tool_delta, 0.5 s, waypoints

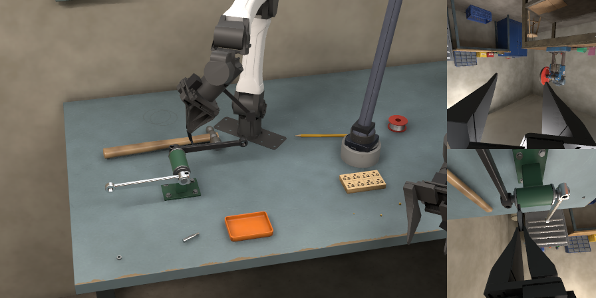R -78 966 1454, -68 72 -12, 26 8 -96, 8. L 410 1016 1103, -52 31 -80, 79 -19 -59, 75. Camera 1128, 0 58 82, 100 0 0

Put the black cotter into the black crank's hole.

R478470529507475507492 L500500500
